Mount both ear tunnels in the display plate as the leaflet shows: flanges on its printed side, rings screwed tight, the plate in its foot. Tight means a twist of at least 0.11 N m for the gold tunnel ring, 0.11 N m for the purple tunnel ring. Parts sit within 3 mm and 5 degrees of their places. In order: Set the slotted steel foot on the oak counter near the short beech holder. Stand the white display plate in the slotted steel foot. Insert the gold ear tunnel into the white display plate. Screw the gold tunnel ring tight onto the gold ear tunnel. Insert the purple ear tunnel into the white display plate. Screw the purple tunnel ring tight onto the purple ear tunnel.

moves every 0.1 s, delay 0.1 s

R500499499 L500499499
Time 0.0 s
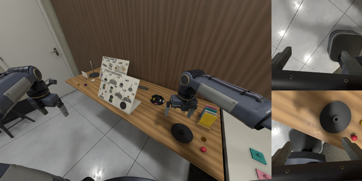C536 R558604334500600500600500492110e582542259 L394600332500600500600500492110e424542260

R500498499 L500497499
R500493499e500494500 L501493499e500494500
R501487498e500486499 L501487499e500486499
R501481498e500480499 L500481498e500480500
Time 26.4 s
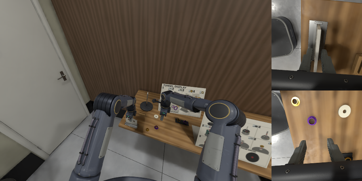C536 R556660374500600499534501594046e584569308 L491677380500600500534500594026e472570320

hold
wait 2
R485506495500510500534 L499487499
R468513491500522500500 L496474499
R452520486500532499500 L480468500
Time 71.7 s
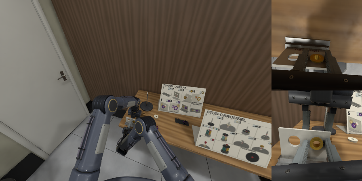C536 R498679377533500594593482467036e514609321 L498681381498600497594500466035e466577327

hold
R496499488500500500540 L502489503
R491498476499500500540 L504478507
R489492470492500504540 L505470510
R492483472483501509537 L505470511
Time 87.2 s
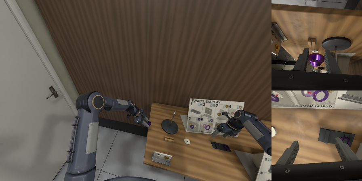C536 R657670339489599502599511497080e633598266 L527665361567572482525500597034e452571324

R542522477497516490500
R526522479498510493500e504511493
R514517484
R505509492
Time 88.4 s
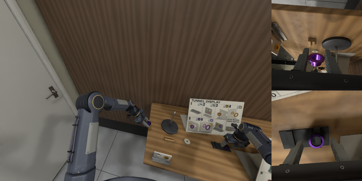C536 R673690330500600499597500477054e635607265 L527665361567572482525500597034e452571324

hold
R499499499
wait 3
R499499499501500500460
R499499499501500500460
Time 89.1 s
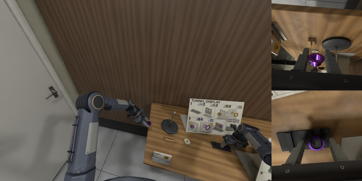C536 R674691330500600500597500477054e635609265 L527665361567572482525500597034e452571324

R499498499500500500460
R499498500500500500460
R499499500500500500463
R499499499
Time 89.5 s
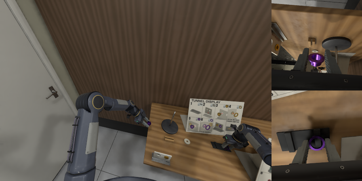C536 R674691330500600500597500477035e635609265 L527665361567572482525500597034e452571324

hold
hold
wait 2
R500487504 L491499506507507503500
R501476510 L483499514514514505500
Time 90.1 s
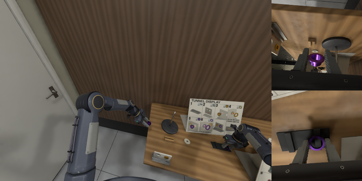C536 R674691330499600500597500477035e635609265 L527665361566573482526500597034e452571324

R502468514501498499500e496492510 L475499521519522508500
R499466515502495499500e497493508 L469500525522527511500
R484466517506486497500 L467499527522530512500
R466467520511475495500 L466498528521533512500
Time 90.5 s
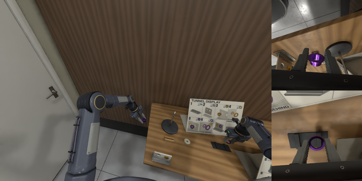C536 R673678336501600503598500483035e634605268 L515665371550585485559479578034e453570323

R450476517512469493500 L466499528519534512500
R441487514512468492500e497478471 L467499528517534513500
R436494512512468490500e497483474 L467498528514535514500
R436497510512469489500e496485480 L467497527512535514500
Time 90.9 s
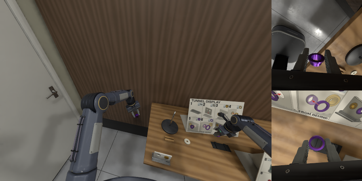C536 R652669344507597522596487527035e633593258 L501664384526596490592478531034e456572325

R435497510512469487500e494483488 L470498525509532513500
R436496509511470486500e493483496 L474498521506527512500
R436497509510471484500e493485504 L480498516504521509500
R436497509510472482500e493488512 L487499510503514506500
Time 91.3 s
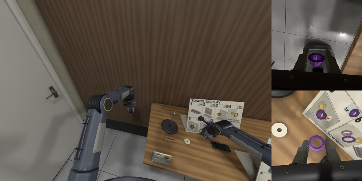C536 R624669348512590542569462561035e630585252 L489664394504600495599495485034e459577328

R435496509510472480500e496495519 L492499505501508504500
R435496509509473479500e500506527
R435496510509474478500e502516537
R436495510509475476500e499520547
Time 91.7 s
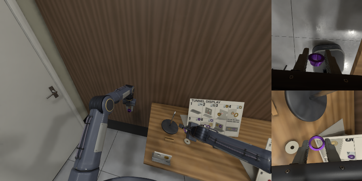C536 R597668352516578560525438574035e628583260 L487663397499600496597500475034e461579329

R436495510509476474500e492521559
R437495509509478473500e481520569
R435494509508479472500e466519577
R436494509507481471500e453517578
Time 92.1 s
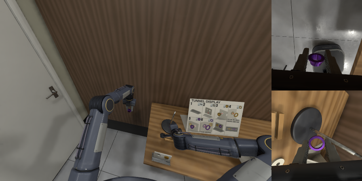C536 R569666356519562576473429565035e624591284 L487664396499600496597500475034e461579329

R435495508507483470500e437515577
R435495508508484469500e426513569
R434494508507485468500e418511557
R435494508507487467500e414508544
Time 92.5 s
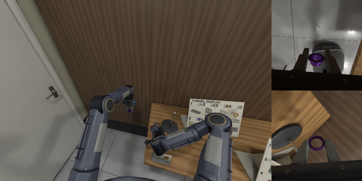C536 R542664360522544587429446545035e599598315 L487664396499600496597500475034e461579329

R436495507506489467500e411501531
R437495506506490467500e401487515
R438494505506492468500e395477498
R436494506506493467500e392476482
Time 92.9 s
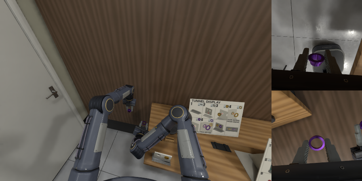C536 R515662363525523594405484528035e560597329 L487664396499600496597500475034e461579329

R440494505505495469500e402483471
R447494504504497472500e418491466
R459496503503499479500e440497469
R472497501502499486500e460501476
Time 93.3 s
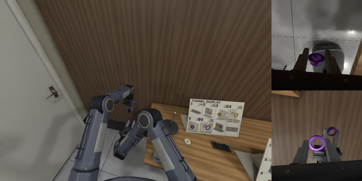C536 R491660366525504597406525524035e518590318 L487664396499600496597500475034e461579329

R486498500501499492500e480501487
hold
hold
hold
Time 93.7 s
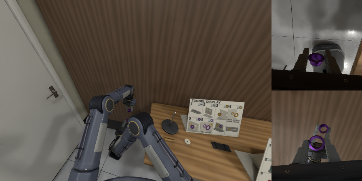C536 R486660366525500597409534523035e507591311 L487663396499600496597500475034e461579329

hold
hold
hold
R502499499 L502499499
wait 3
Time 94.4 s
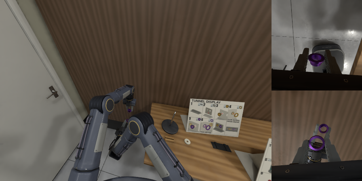C536 R486660366525500597409534523035e508590311 L487664396499600496597500475034e461579329

hold
B497497500
B490491500
L502498497501500500500 B482483501
B475476501
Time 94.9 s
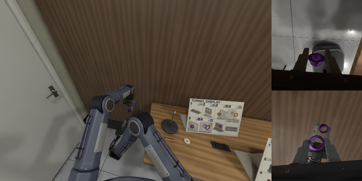C536 R486660366525500597409534523035e508590310 L488664396499600496597500475034e462579328

B469470501
B463465501
B458460501
B455457501
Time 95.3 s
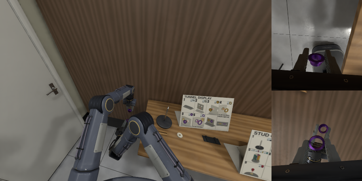C536 R486660366525500597409534523035e508590311 L488664396499600497597500475034e462578328

B452454502
B452454502
B452454501
B451454501
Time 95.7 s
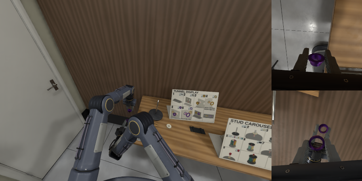C536 R486660366525500597409534523035e507590312 L487663396499600497597500475034e461579329

B455458501
B459461501
B465466501
L499500500 B470472501
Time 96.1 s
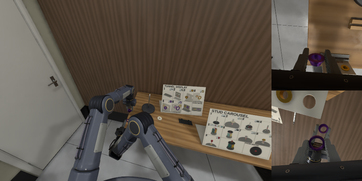C536 R486660366525500597409534523035e507590312 L487663397499600497597500475034e461579329

B476477501
B483484501
B491491500
hold
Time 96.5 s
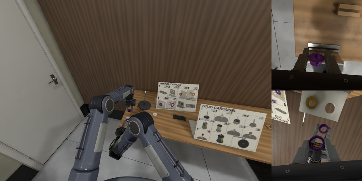C536 R486660367525500597409534523035e507590312 L487663397499600497597500475034e461579330

hold
hold
hold
hold
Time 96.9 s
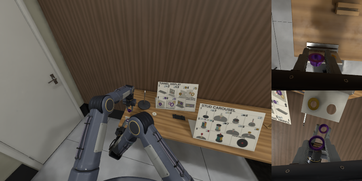C536 R486660366525500597409534523035e508590311 L487664396499600497597500475034e461579328

hold
hold
R501516500 L501511495
R501533502 L501523492
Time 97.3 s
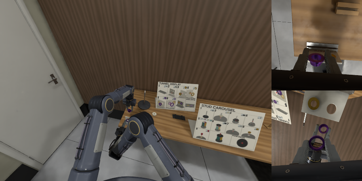C536 R486660366525500597409534523035e508590311 L487664396499600497597500475034e461579329

R498541511 L500531491
R495539520e495539508 L499532490
R494526523 L499526492
R495511521 L499518494
